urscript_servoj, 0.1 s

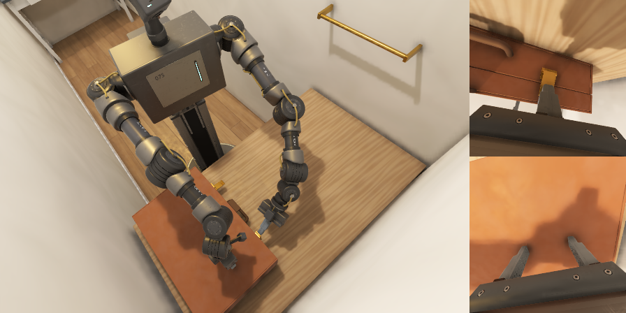R joints 86 -8 -149 22 -56 47 -144, 698 -181 923, 1 -5 -100, 98 20 0, 78. L joints 64 11 -82 47 -35 17 47, 681 -11 885, 24 -77 -60, 96 30 0, 0. Torso joints 815. Base. Camera 902 -94 1927, -48 14 -87, 49 86 -14
servoj([1.4937, -0.1384, -2.6006, 0.3817, -0.9808, 0.8206, -2.5163]) # right
rq_move(74) # right
servoj([1.1117, 0.1868, -1.4305, 0.8202, -0.6047, 0.2905, 0.8259]) # left
rq_move(255) # left
set_torso([0.815])
set_base([0.000, 0.000, 0.0000])

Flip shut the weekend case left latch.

servoj([1.4887, -0.1411, -2.5995, 0.3850, -0.9787, 0.8226, -2.5150]) # right
rq_move(75) # right
servoj([1.1119, 0.1629, -1.4338, 0.7897, -0.5974, 0.3122, 0.8202]) # left
set_base([0.000, 0.000, -0.0002])
